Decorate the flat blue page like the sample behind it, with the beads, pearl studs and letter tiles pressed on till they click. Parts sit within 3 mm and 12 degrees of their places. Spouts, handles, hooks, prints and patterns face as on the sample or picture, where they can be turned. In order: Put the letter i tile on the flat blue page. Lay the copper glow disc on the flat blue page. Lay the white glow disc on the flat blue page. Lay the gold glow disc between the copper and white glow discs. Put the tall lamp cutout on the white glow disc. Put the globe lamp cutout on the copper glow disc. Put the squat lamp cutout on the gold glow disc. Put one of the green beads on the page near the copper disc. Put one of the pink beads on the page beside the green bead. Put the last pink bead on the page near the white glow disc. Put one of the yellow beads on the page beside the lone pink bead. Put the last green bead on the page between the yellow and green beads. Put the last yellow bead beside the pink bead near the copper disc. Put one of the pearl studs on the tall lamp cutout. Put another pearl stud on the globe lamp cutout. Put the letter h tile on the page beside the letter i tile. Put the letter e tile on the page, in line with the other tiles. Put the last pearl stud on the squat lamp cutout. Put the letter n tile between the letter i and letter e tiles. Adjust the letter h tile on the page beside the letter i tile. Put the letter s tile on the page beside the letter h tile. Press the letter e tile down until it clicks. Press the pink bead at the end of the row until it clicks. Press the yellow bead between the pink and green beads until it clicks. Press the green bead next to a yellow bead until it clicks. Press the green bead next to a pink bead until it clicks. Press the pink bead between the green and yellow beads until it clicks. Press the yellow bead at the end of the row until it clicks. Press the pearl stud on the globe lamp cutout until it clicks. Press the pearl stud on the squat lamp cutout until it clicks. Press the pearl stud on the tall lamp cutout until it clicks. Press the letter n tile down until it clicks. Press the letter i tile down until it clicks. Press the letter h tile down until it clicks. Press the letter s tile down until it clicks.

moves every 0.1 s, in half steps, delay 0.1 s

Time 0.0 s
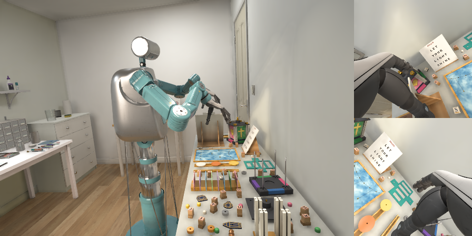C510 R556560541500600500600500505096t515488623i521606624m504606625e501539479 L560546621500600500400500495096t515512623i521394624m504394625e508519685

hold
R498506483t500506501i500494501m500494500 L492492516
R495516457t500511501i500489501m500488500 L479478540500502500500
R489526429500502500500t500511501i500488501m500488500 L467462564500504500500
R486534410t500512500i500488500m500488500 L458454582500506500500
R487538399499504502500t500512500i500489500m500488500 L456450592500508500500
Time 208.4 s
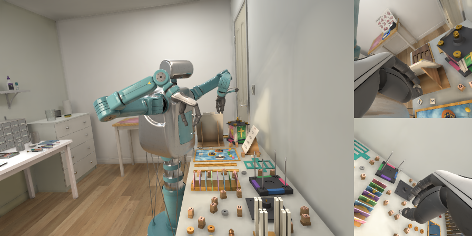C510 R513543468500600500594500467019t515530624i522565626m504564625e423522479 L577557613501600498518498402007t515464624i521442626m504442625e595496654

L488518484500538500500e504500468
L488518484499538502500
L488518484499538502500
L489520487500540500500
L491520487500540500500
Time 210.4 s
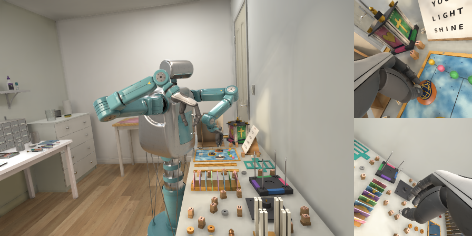C510 R513543468500600500594500467019t515530624i522565626m504564625e423522479 L568615603499600499438499422007t515464624i521442626m504442625e599529619

L500508500
L500502500
hold
hold
L500502500
L501506498
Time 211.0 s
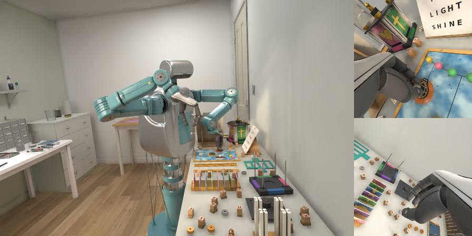C510 R513543468500600500594500467019t515530624i522565626m504564625e423522479 L568617603499600499438499422007t515464624i521442626m504442625e599531619

L501506498
L500506500
L500506500
L500506500
hold
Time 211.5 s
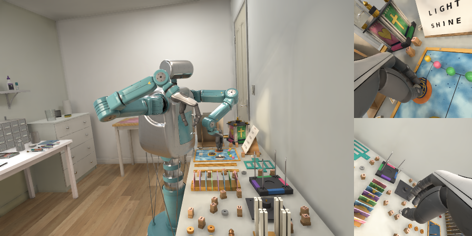C510 R513543468500600500594500467019t515530624i522565626m504564625e423522479 L568619603499600499438499422007t515464624i521442626m504442625e598532619

hold
hold
Lt500499500i500501500
L500502500t500499500i500499500m500501500
L500500500t500501500m500499500
L500498500t500502500i500498500m500498500
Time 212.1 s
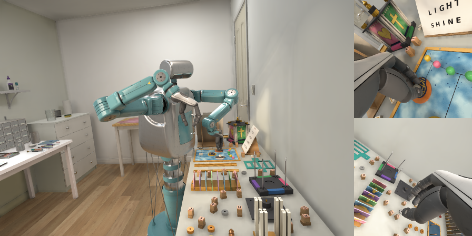C510 R513543468500600500594500467019t515530624i522565626m504564625e423522479 L568619603499600499438499422008t515465625i521442626m504442625e598533619

L500490500t500503500i500497500m500497500
L500482500t500503500i500497500m500496500
L500464500500494500500t500508500i500492500m500492500
L500446500500484500500t500509500i500490500m500491500
L500440500500472500500i500492500
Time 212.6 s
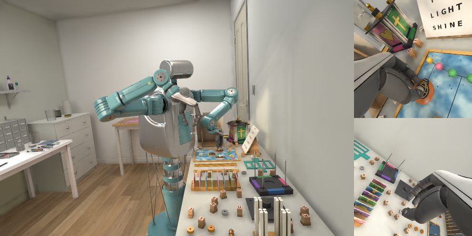C510 R513543468500600500594500467019t515530624i522565626m504564625e423522479 L568615603499600499439499421017t515469625i521437626m504437625e599530620

L500442500500464500500
L500444500500460500500
L500446500500460500500
L500446500499460502500
L500446500499460502500
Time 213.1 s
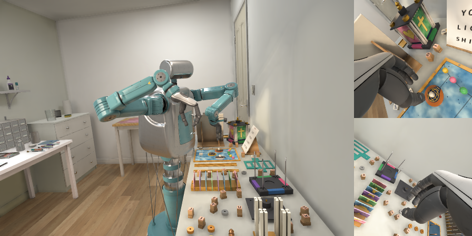C510 R513543468500600500594500467019t515530624i522565626m504564625e423522479 L568599603500600498467498406031t515476625i521430626m504430625e600521626

L500446500502460501500
L500444500502462501500
L500444500500462500500e497462528
L500446500500460500500
L500446500500460500500
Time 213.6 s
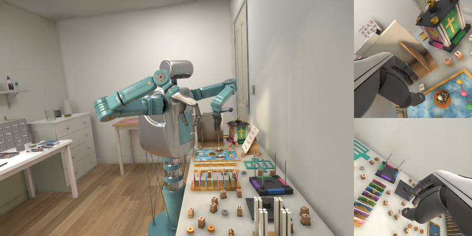C510 R513543468500600500594500467019t515530624i522565626m504564625e423522479 L568585603500600498502498400031t515476625i521430626m504430625e600513634

L500446500500460500500
L500446500500462500500
L500446500500462500500
L502444501500460500500e490470530
L501444502502460501500e490470537
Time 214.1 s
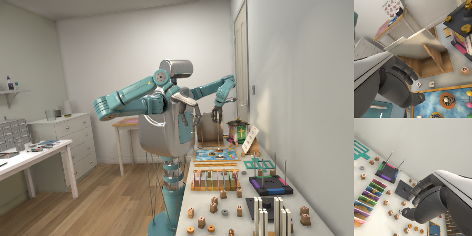C510 R513543468500600500594500467019t515530624i522565626m504564625e422522479 L568570603501600498538498407031t515476625i521430626m504430625e599506642

L503446505502460501500e489472536
L506446508500462500500
L509448515500462500500
L511450520500460500500
L514456524500460500500
